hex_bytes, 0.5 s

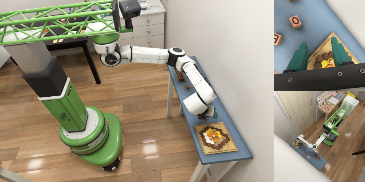R 323 764 501, 56 80 23, 78 -41 -48, 50. Base. Camera 834, -7 73 68, 100 10 0

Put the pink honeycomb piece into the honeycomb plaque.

C085FF9326703F945B76B800800800
